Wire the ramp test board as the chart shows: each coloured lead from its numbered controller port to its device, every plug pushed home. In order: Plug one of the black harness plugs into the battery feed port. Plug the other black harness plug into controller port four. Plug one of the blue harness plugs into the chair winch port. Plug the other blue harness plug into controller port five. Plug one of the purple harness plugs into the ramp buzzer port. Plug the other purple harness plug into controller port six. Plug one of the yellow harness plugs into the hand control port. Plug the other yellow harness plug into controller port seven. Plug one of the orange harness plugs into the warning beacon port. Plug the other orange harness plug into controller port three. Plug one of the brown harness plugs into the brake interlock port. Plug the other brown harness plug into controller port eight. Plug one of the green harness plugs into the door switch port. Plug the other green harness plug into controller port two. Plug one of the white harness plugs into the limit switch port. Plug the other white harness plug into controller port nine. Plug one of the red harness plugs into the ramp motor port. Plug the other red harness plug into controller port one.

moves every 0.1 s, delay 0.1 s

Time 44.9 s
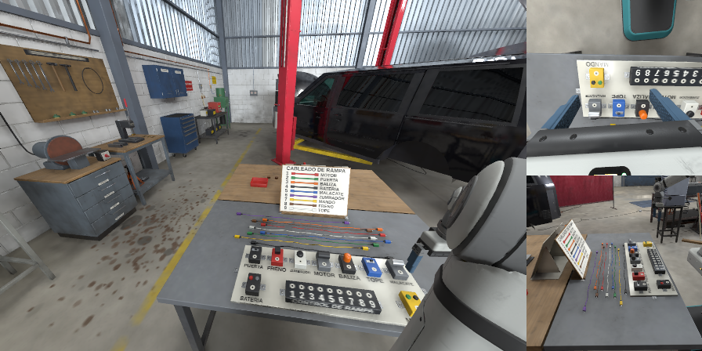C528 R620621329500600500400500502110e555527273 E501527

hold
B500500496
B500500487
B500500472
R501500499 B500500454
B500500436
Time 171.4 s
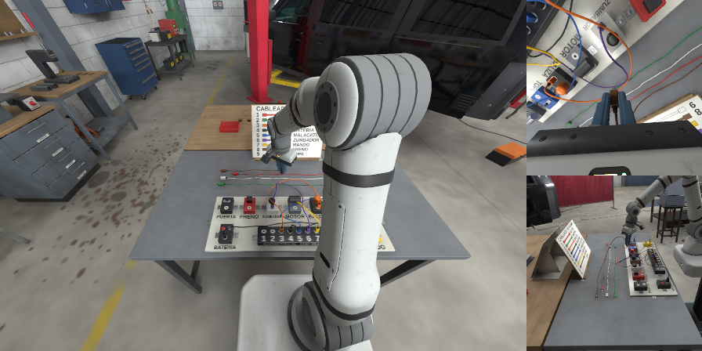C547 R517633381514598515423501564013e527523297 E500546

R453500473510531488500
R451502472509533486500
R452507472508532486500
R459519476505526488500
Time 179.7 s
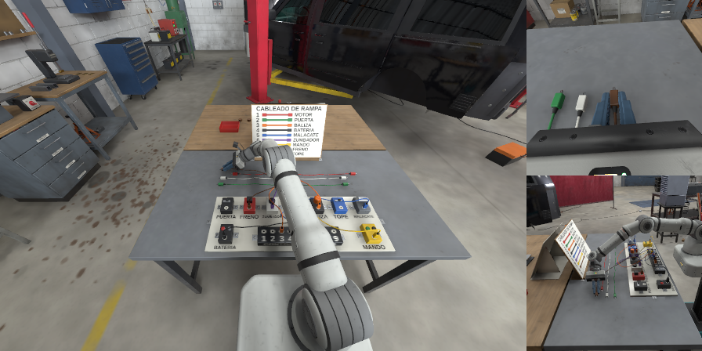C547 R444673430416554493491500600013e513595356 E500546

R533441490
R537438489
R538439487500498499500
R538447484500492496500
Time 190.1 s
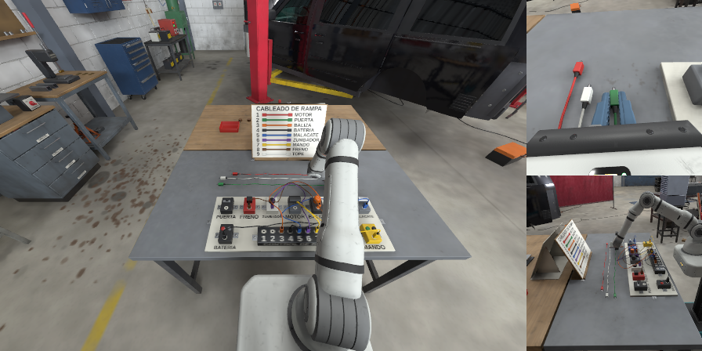C547 R611678402584554509511499401013e553568347 E500546

R496487499500502501500
R489473498500507504500
R481460496500514507500
R472448494501523511500
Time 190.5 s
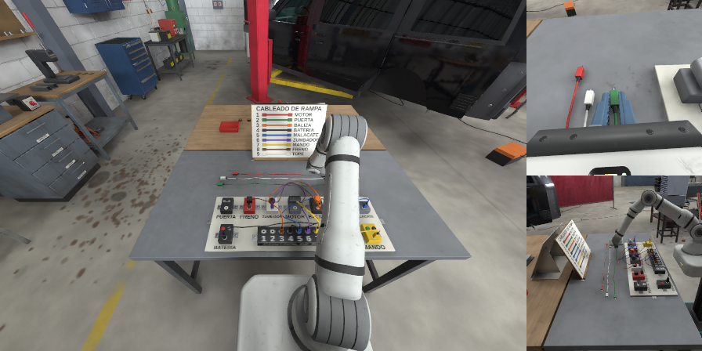C547 R608671402582557504504500400013e551565345 E500546

R464442492502529514500
R460439491503533516500
R457441490505535517500
R454448488507537517500
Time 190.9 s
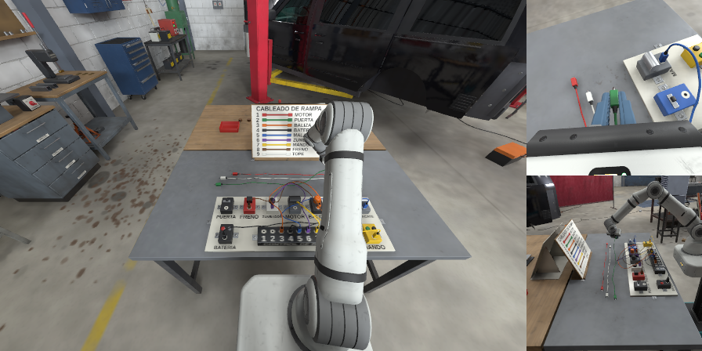C547 R593647399565572476465501406013e546553338 E500546

R450458486510539516500
R443474483512542514500
R437487480514545513500
R432497479516547510500
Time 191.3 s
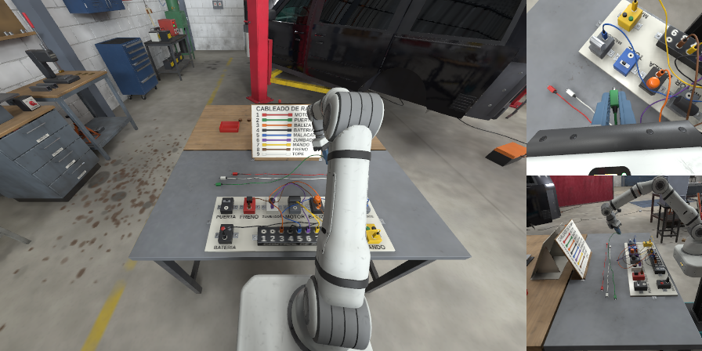C547 R572633393531587462421501439013e545546331 E500546

R431499478518549508500
R430500478519549505500
R430500479520549502500
R430501479519548498500
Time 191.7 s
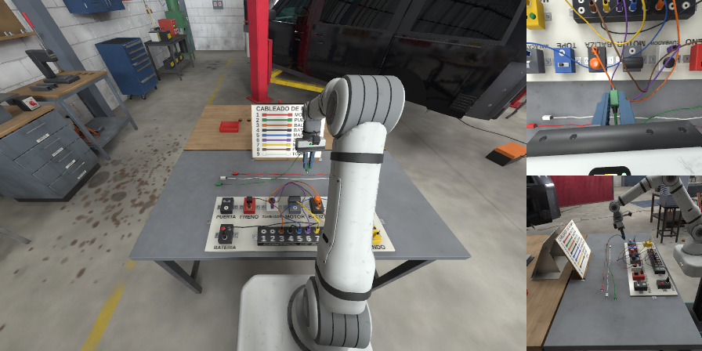C547 R540633384499598480401501511013e538531314 E500546

R431501479518548495500
R436500481516545493500
R441500483514541492500
R443501484512537490500
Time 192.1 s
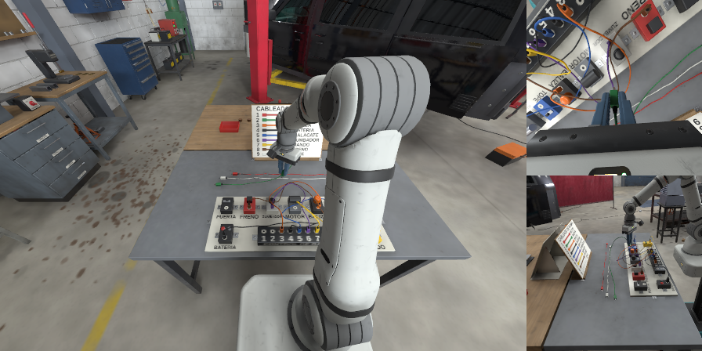C547 R517633378502600501422501563013e531525301 E500546

R443501485511534488500
R441500484510531487500
R437500482509526485500
R433501481508521483500
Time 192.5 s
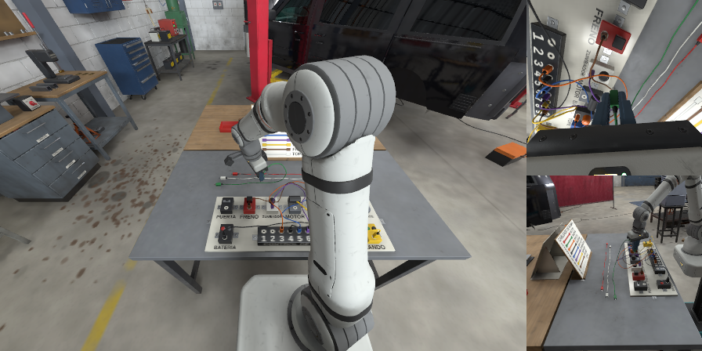C547 R494633371522597510458501591013e519524297 E500546

R431503480506516482500
R435507481505513483500
R447518484504510487500
R461531488503507491500
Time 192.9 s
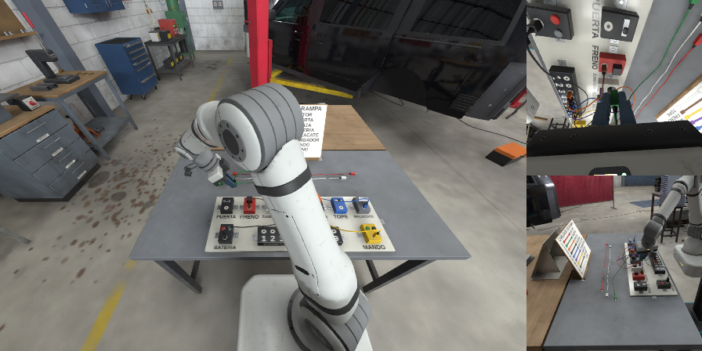C547 R466635363548587510479500598013e498533301 E500546

R476544493
R486549496500501499500
R493540497
R495526498
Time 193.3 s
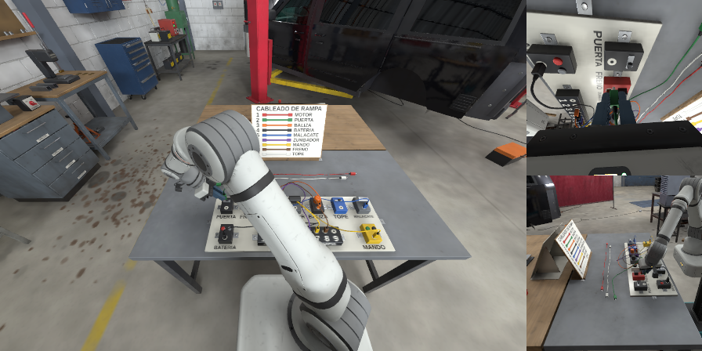C547 R457652360554584509484500599013e483545307 E500546

R497512499
hold
hold
R501501500
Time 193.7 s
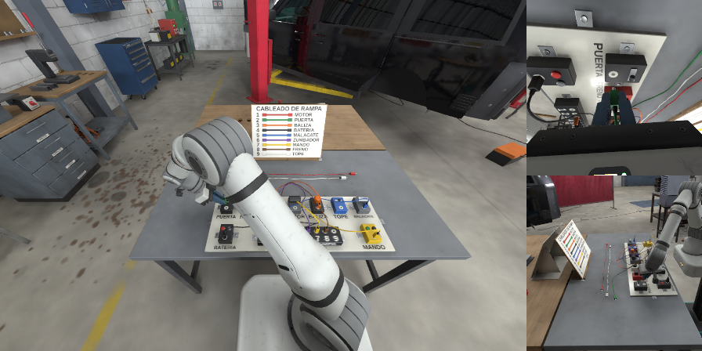C547 R456657360553584509484500599013e480548309 E500546

R501507500
R501514500
R500518500
R500518500
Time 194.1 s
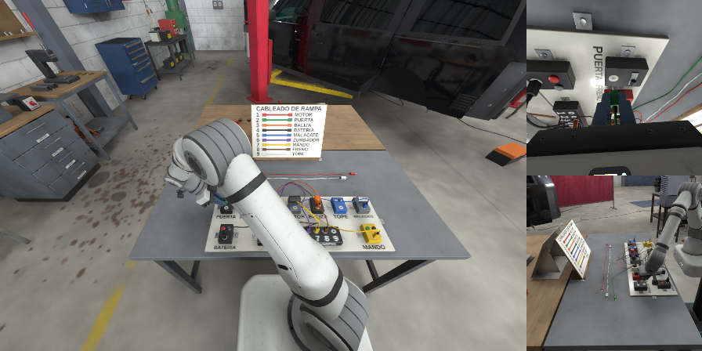C547 R456661360553584509484500599013e479550309 E500546

R500515500
R500512500
R501510500
R501511500
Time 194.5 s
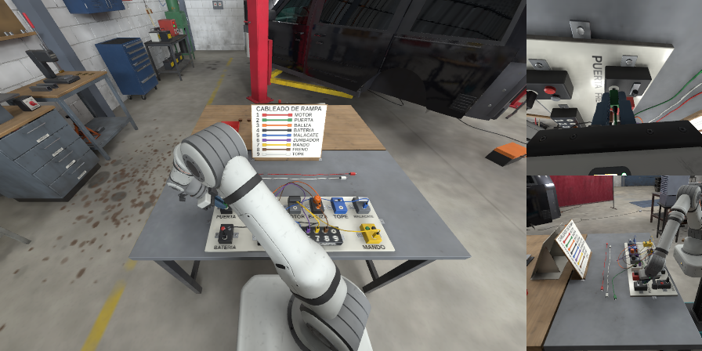C547 R456666360553584509483500599013e477553311 E500546

R501510500
hold
hold
R501502500
R501499500
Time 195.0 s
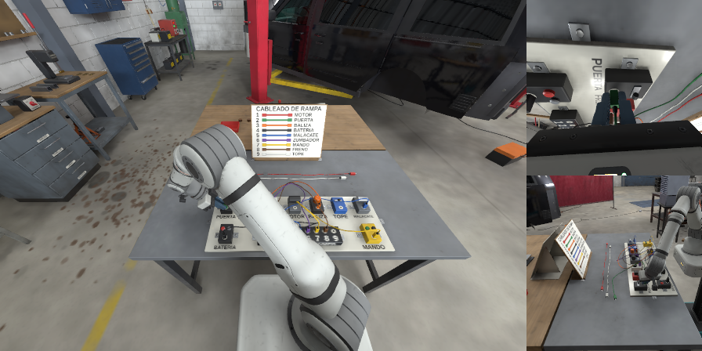C547 R456667360554584509483500599013e476554312 E500546

R501498500
hold
hold
R501498500500500500510
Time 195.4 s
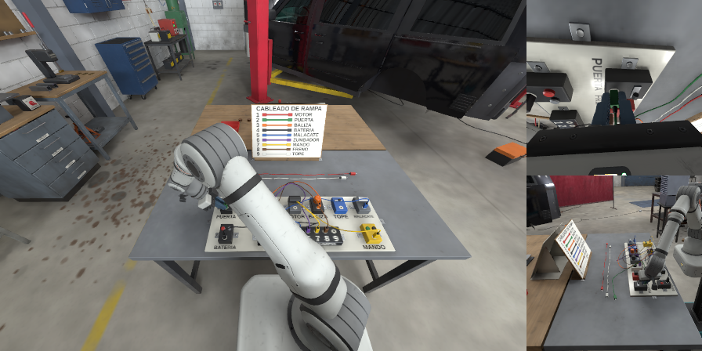C547 R456667360553585509483500599013e477553311 E500546

R501498500500500500505
hold
hold
R498498499
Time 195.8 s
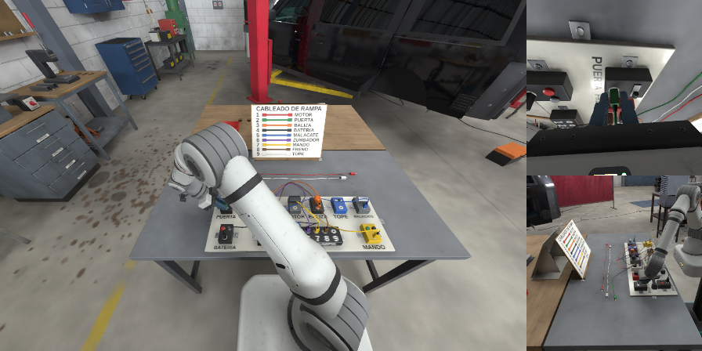C547 R456667360552585509484500599018e477553311 E500546

R495494499
R492486499
R488478498
R486468501500500500506
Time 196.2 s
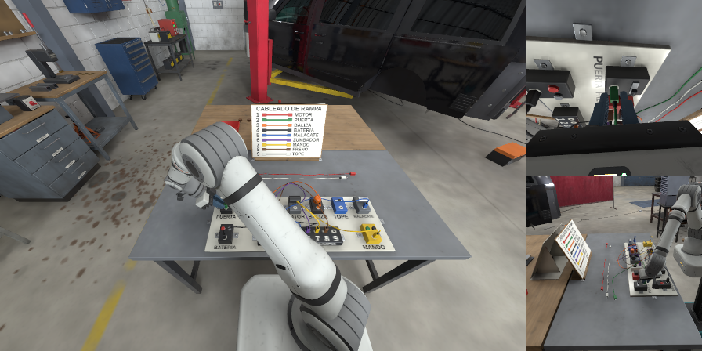C547 R454663360553585509484500599018e477552310 E500546

R488458505
R493450513500500501500
R497446519499500505500
R500453525497502513500
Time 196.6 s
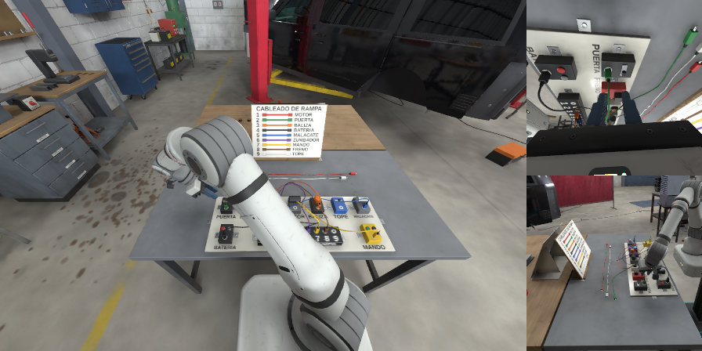C547 R449645363551585509483500599024e480548307 E500546

R501468529495503525500
R502483532494504537500
R501493534494505545500
R501497534494506547500
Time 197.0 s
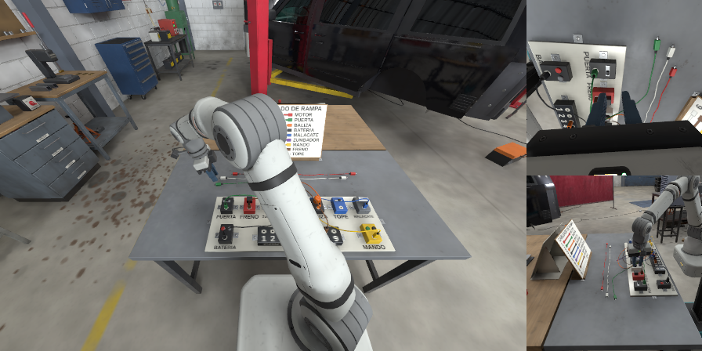C547 R450633375515599501487501599024e493539308 E500546

R501500534495506547500
R500504532497505545500
R499514531498505541500
R497528529499505535500
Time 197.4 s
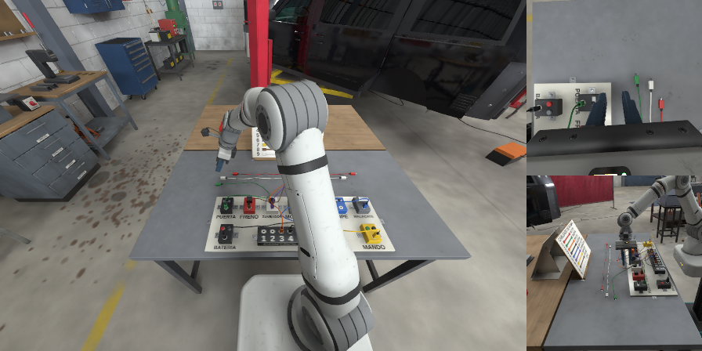C547 R450634390447585497495500600024e512538318 E500546

R495545527499504528500
R493556522499503522500
R492560519500502518500
R493555516500502515500
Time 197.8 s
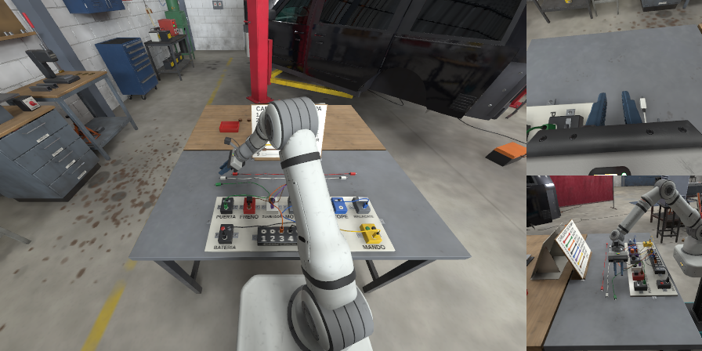C547 R448651399424565499499500600024e514548331 E500546

R495542511500501511500
R496526507500501506500
R498512502500501503500
hold
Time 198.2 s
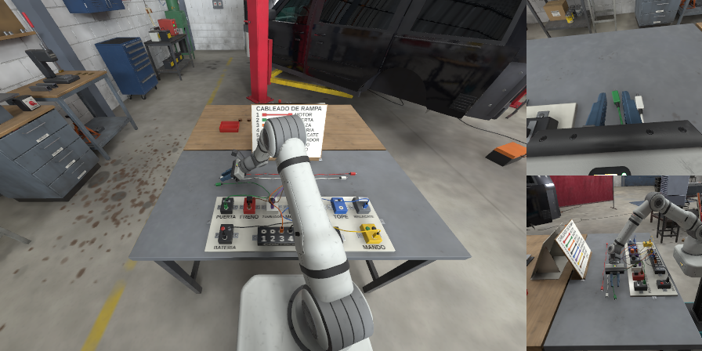C547 R446666404416555501501500600024e513564343 E500546

hold
hold
R496503500500497500500
R492507500500494500500
R488514501500491499500
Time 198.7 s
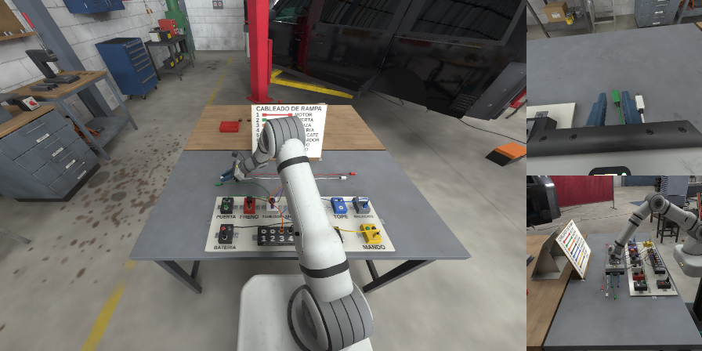C547 R446667404416554500500500600024e513566344 E500546

R487518501500489499500
R488519500500492500500
R491518499500496501500
R494514499
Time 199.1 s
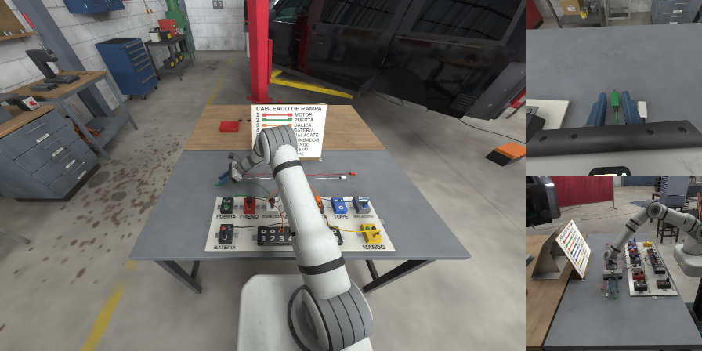C547 R441673404417555489487500599024e509575348 E500546

R496509500500499500500
R498505500
hold
hold
